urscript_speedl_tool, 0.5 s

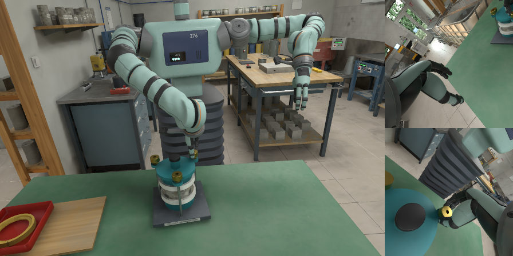R -23 399 670, -2 100 0, 14 1 99, 23, tips 13 21 104, 20 57 105, 5 56 105. L 329 272 736, 0 100 0, 18 0 98, 56, tips 13 -5 105, 21 -73 106, 6 -73 105. Base. Camera 574, -3 42 91, 100 7 0

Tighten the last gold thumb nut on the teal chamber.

speedl(in_tool([0.001, 0.000, 0.001, 0.02, 0.00, 2.11]), a=5) # right
rq_move(230) # right
set_thumb([0.001, 0.014, -0.004]) # right
set_index([0.000, -0.005, -0.002]) # right
set_middle([0.000, -0.004, -0.002]) # right
speedl(in_tool([0.001, 0.001, 0.000, 0.00, 0.00, 0.00]), a=5) # left
rq_move(78) # left
set_thumb([0.000, 0.000, 0.000]) # left
set_index([0.000, 0.000, 0.000]) # left
set_middle([0.000, 0.000, 0.000]) # left
set_base([0.000, 0.000, 0.000])
